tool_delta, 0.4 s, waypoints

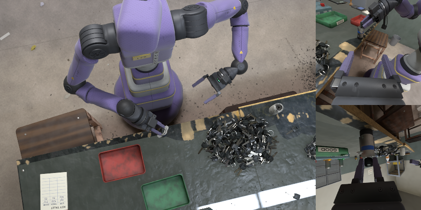R 14 1282 174, 69 63 -34, 44 1 90, 20. L 174 1262 314, -81 24 -53, -56 -8 82, 68. Camera 1363, 0 98 21, 100 -1 0

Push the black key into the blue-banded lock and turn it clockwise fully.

R502503503521501518480 L500500500500500500500
